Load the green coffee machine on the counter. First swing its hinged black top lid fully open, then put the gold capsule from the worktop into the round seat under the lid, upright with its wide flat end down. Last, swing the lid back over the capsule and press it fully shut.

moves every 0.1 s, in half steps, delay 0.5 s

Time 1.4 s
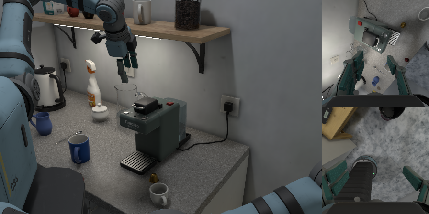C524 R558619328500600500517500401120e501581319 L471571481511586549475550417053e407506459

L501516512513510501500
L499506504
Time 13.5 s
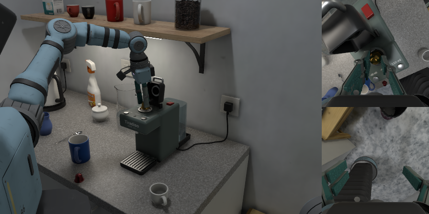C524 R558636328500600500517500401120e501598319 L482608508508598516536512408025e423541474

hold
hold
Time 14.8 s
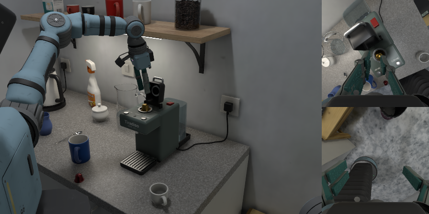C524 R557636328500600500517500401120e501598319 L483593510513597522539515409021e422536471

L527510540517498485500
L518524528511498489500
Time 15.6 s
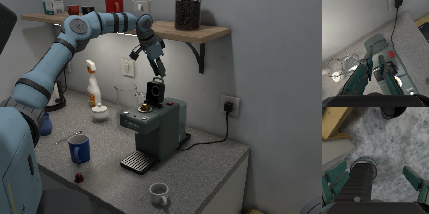C524 R557636328500600500517500401120e501598319 L497587530528588538546522414014e435539469

hold
L498498499
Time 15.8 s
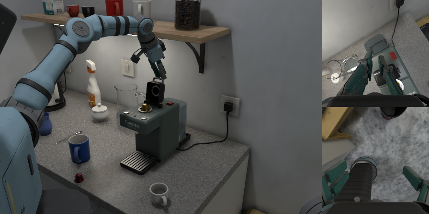C524 R558636329500600500517500401120e501598319 L498589532528588538546522414014e437540470

L490494484497500503500
L479488468493500506500
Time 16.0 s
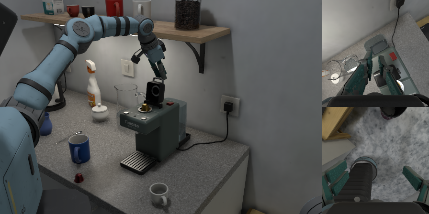C524 R558636329500600500517500401120e501598319 L498590532528588538546522414014e437540470

L469490454489500507500
L461498446486500508500
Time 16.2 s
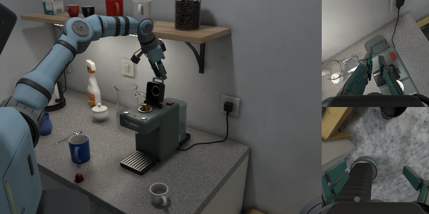C524 R558636328500600500517500401120e501598319 L498589531528588539546523414014e436540470

L458510443483500513500
L461524446479500516500
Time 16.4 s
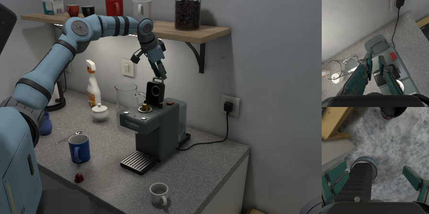C524 R558636329500600500517500401120e501598319 L497589530528588538546522414014e435539470

L464544450476500517500
L471558460478500516500
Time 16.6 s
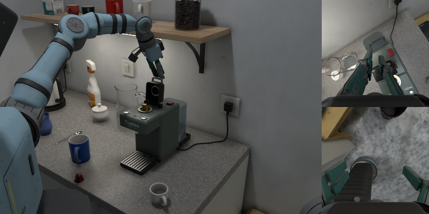C524 R558636329500600500517500401120e501598319 L495588527526589536546522414014e433538469

L474556466479500516500
L477550467479500514500
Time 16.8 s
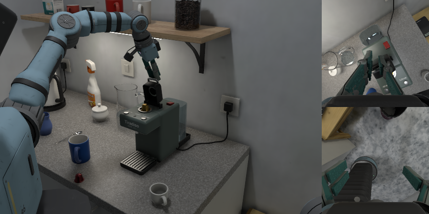C524 R558636328500600500517500401120e501598319 L491587521524592532545519413014e428536470

L483540474484500510500
L489526482491500506500
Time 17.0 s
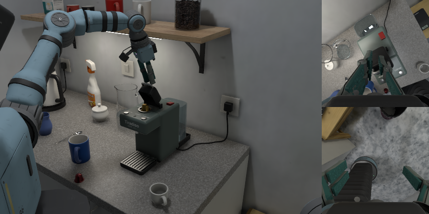C524 R557636328500600500517500401120e501597319 L486590515518595525544515412014e425536470

L494520491
L498522499
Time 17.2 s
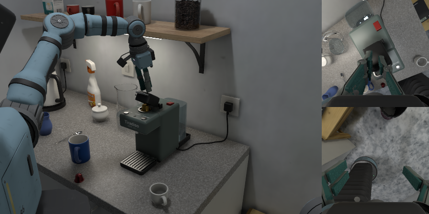C524 R557636328500600500517500401120e501598319 L484596511513597518544511411014e424537471

hold
hold
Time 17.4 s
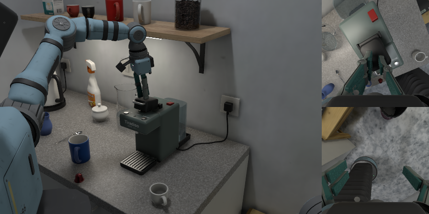C524 R558636329500600500517500401120e501598319 L481602508508599511543506410014e423539473

hold
hold
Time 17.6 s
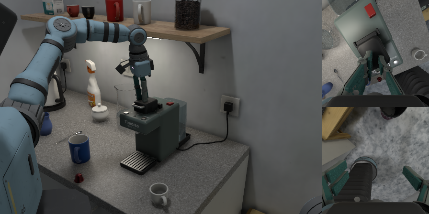C524 R558636328500600500517500401120e501598319 L481603507507599510543506410014e424540473

L501500502
L501484502498500499516
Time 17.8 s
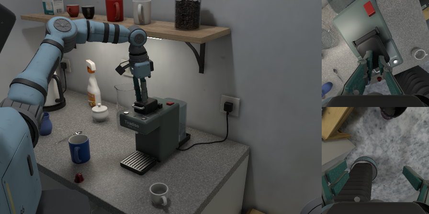C524 R557636328500600500517500401120e501598319 L481604506507599510543506410014e424540473

L499464498499500498500
L497452490502500499535
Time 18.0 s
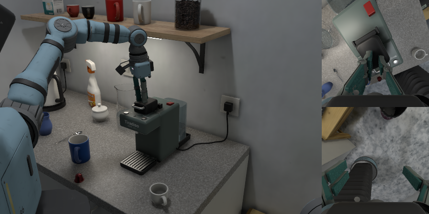C524 R557636328500600500517500401120e501598319 L481604506506599509543506410014e425540473

L495452483
L495464481
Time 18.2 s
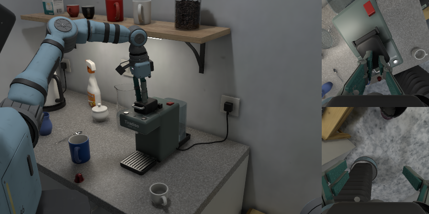C524 R557636328500600500517500401120e501598319 L481603506506599509543505410014e425540473

L497480488
L499496498498500501500
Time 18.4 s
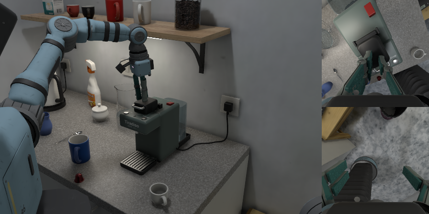C524 R558636329500600500517500401120e501598319 L481601507507599508543505410020e425540473

hold
hold
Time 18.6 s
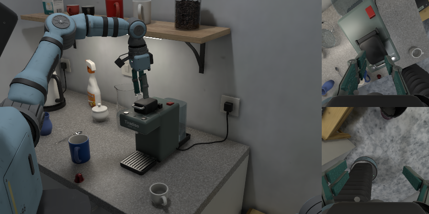C524 R558636329500600500517500401120e501598319 L480596506507599509543505410050e424537471

hold
hold
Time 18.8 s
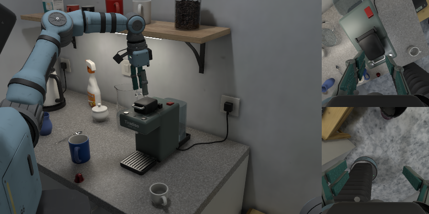C524 R557636328500600500517500401120e501598319 L480592503507599510543506410050e423535470

L499498498
hold
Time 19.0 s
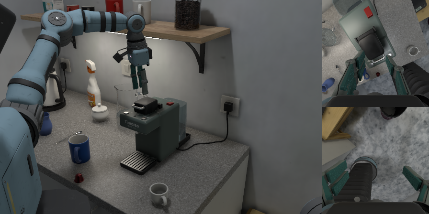C524 R557636328500600500517500401120e501598319 L480592503507599509543505410050e423535470

hold
hold
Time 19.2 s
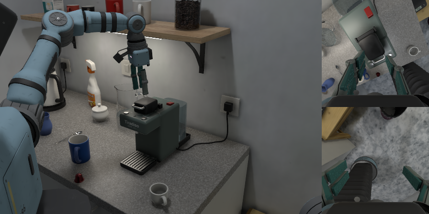C524 R558636329500600500517500401120e501598319 L480592504507599509543505410050e423535470

hold
hold
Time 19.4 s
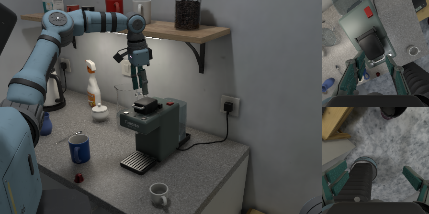C524 R558636328500600500517500401120e501598319 L480592504507599509543505410050e423535470

hold
hold
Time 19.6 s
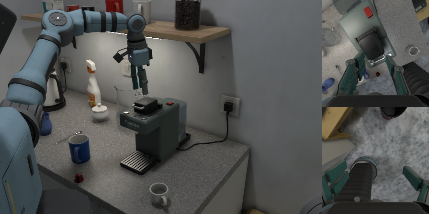C524 R558636328500600500517500401120e501598319 L480592503507599509543505410050e423535470

hold
hold
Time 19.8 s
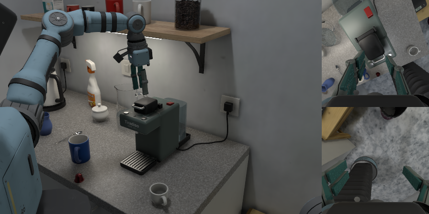C524 R558636329500600500517500401120e501598319 L480592504507599509543505410050e423535470

hold
hold
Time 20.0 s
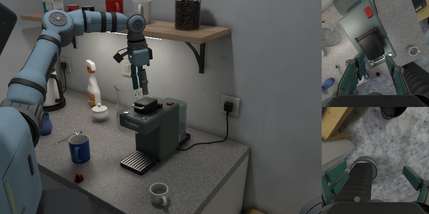C524 R558636328500600500517500401120e501598319 L480592504507599509543505410050e423535470

hold
hold
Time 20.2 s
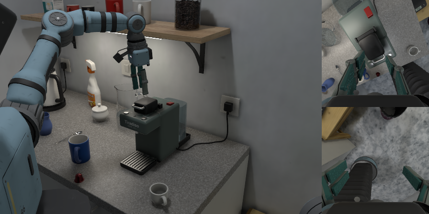C524 R558636328500600500517500401120e501598319 L480592504507599509543505410050e423535470

done
